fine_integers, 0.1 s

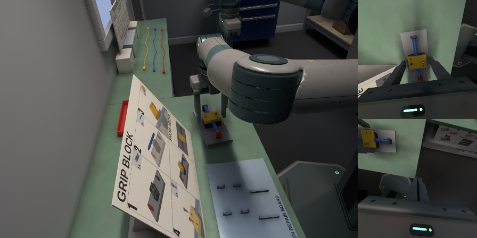R 536 -133 151, 0 0 -100, 32 -95 0, 3. L 576 113 52, 0 0 -100, -91 -41 0, 80. Base. Camera 498 778 597, 22 -74 -64, -97 -21 -9
53621,-13300,15120,30984,5091,-47,343,57567,11336,5154,26360,-17046,13,8030,0,0,0

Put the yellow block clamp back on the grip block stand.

53633,-13295,15122,30992,5092,-45,47,57542,11380,6658,26352,-17039,0,8030,1,1,-2
